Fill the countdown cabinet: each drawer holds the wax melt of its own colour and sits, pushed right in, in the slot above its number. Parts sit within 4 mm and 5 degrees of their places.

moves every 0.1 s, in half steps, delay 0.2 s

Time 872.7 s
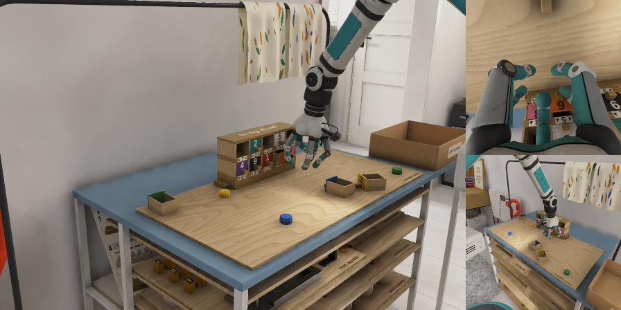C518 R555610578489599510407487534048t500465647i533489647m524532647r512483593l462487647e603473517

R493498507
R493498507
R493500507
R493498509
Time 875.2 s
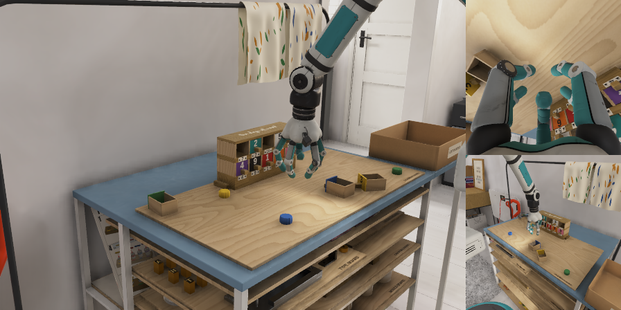C518 R545607547500600509449492586049t500465647i533489647m524534647r513483593l462487646e597466502

R468498393494568501500
R470498395494566503500
R472498395493564505500
R474498408493558505500
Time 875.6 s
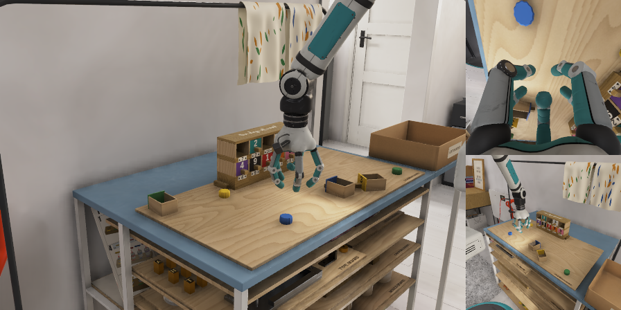C518 R538607523502600505498495600049t500465647i533489647m524533647r513483593l462487646e593464492

R478498422496550503500
R483498443496538501500
R489498460498526502500
R496498481498512502500
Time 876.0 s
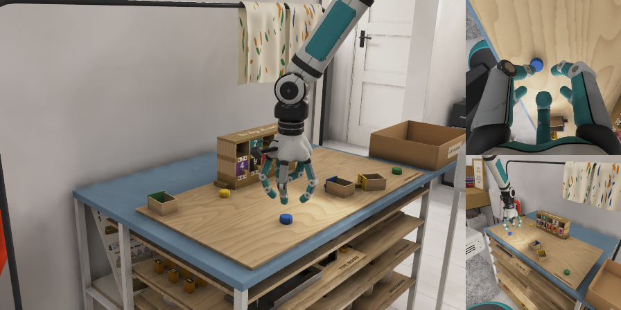C518 R532607502501600501541499591049t500465647i533489647m524533647r513483593l462487646e590463482

hold
hold
R502498500
R502500500
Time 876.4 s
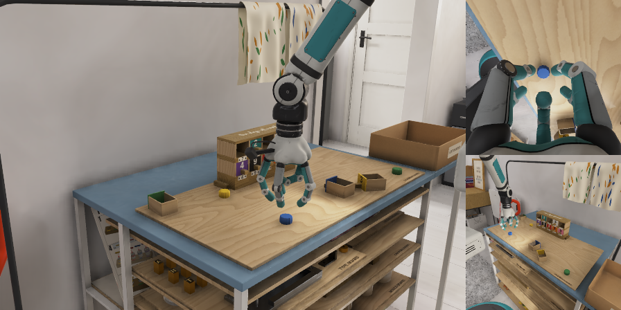C518 R531607500500600500546500589049t500465647i533489647m524533647r513483593l462487646e590463481

R502512500
R504526501
R504538501
R504544503
R502540502
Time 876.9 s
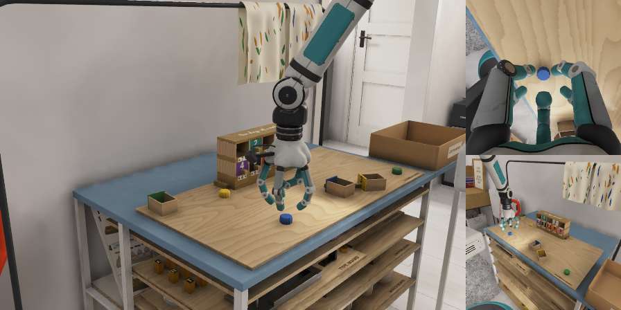C518 R531610500500600500545500589049t500465647i533489647m524533647r513483593l462487646e588464482

R502530500
R502516500
hold
hold
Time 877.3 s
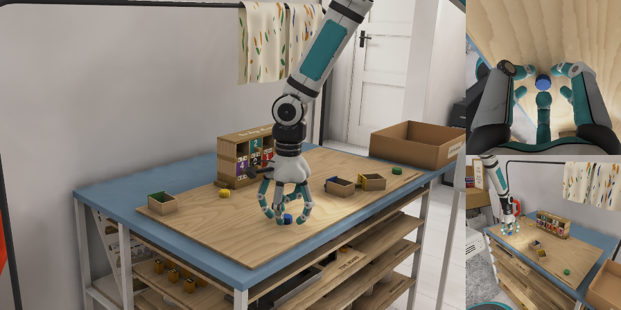C518 R531618500501600500545500589049t500465647i533489647m524533647r513483593l462487646e583469483

hold
hold
Rt500509500i492502500m495493500l508503500
Rt500515500i493502501m496494502l507502502
Ri492503501m496494502l507502502
